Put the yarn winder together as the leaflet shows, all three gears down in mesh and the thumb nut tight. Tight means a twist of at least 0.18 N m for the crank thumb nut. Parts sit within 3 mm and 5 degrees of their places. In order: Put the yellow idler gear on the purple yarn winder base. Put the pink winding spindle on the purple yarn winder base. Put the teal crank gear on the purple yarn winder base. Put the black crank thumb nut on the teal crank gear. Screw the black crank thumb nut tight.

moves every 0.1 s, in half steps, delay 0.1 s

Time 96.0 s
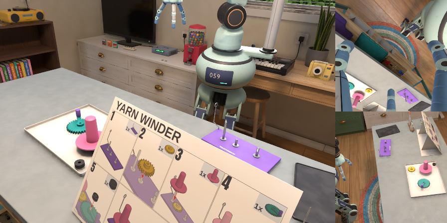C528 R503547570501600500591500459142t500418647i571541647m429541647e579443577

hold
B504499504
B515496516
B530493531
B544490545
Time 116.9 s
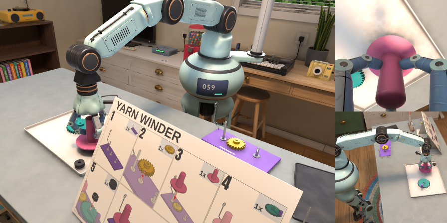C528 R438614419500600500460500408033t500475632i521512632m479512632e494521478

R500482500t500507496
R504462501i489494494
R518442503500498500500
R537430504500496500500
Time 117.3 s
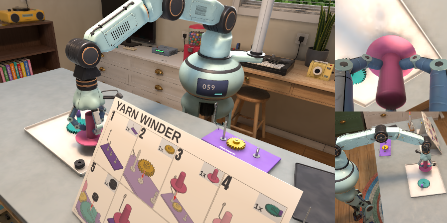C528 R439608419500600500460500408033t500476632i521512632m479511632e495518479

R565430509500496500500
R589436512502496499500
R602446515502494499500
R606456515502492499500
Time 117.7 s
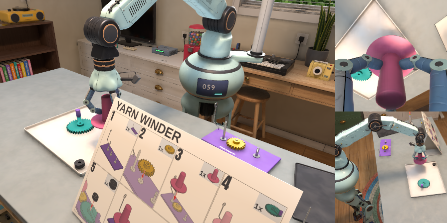C528 R455594421500600499463499407033t500475632i521512632m479511632e504496481

R613462516502492499500
R615468515501494498500
R615474515499494498500
R615478515499492498500
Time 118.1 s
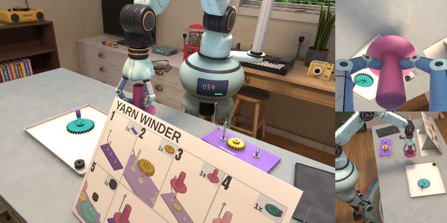C528 R479586425500600499468499405033t500475632i521512632m479511632e518478485

R617482517502492499500
R617486517502492499500
R616490515501494498500
R616492515501494498500
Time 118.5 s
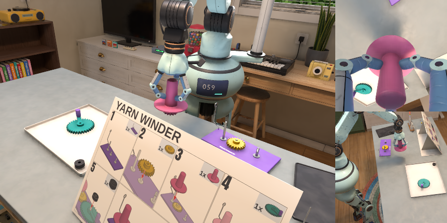C528 R505583428499600499474499403033t500475632i521512632m479511632e532467490

R615496515501492498500
R615500515501494498500
R616506515499494498500
R611512516499494498500
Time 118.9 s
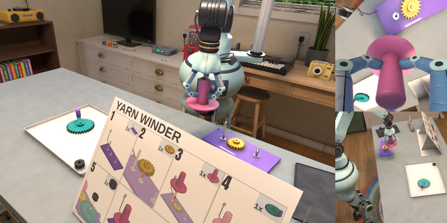C528 R530582432500600500478500402033t500475632i521512632m479511632e544461493

R593520513
R573526508501498498500
R543532504
R520534503500498500500
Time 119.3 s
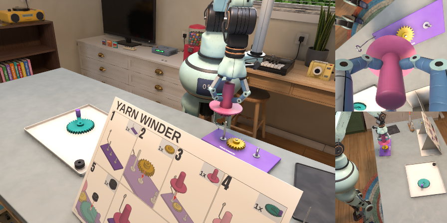C528 R549587434500600500481500402033t500475632i521512632m479511632e552460493

R504520501
hold
R500498500499500498500
hold
